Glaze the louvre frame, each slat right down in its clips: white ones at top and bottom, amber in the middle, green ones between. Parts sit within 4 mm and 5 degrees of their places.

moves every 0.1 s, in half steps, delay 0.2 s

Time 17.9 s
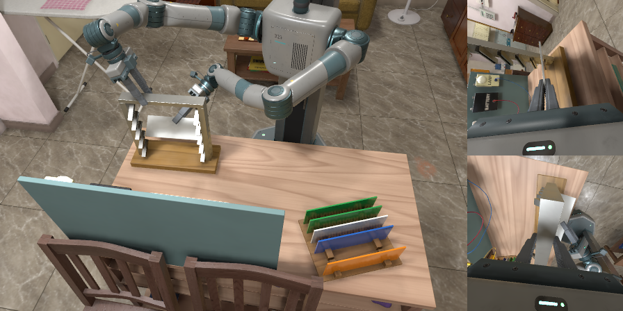C550 R415697485534594495515500599044e415657567 L429745503431546443509582556004e531700480

L499516472
L498518470
L497522464
L496522462
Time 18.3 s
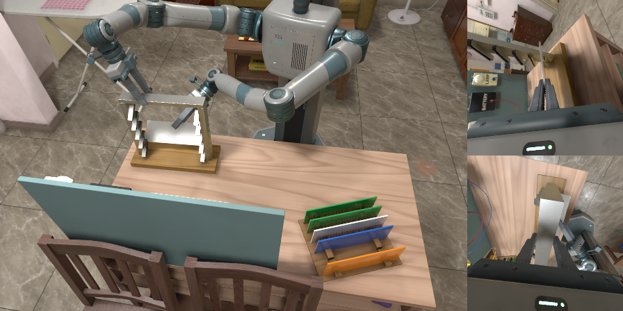C550 R415697485534594495515500599044e415657567 L428748499431546443509582556004e533702479

L495524460
L495524460
L497526458
L495524460
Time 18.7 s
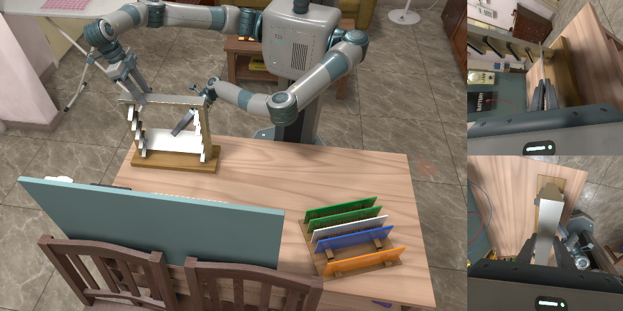C550 R415697485534594495515500599044e415657567 L427753492431546443509582556004e536704476

L497522464
L497518469
L498520466
L497522464
